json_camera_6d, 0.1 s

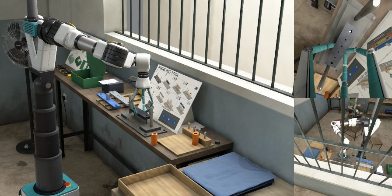R -25 77 2282, -2 94 34, 85 -16 50, 34, tips 0 -39 200, 7 14 196, -8 14 195. Base. Camera 916, 1 -94 -34
{"arm": {"position": [-0.025, 0.077, 2.282], "rotation": [-0.522, -0.306, 0.796, 0.853, -0.160, 0.497], "gripper": 0.034, "thumb": [0.000, -0.039, 0.200], "index": [0.007, 0.014, 0.196], "middle": [-0.008, 0.014, 0.195]}, "base": [0.000, 0.000, 0.000]}

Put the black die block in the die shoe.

{"arm": {"position": [-0.026, 0.077, 2.282], "rotation": [-0.522, -0.305, 0.796, 0.852, -0.159, 0.498], "gripper": 0.019, "thumb": [0.000, -0.013, 0.194], "index": [0.007, -0.002, 0.193], "middle": [-0.008, -0.002, 0.192]}, "base": [0.000, 0.000, 0.000]}
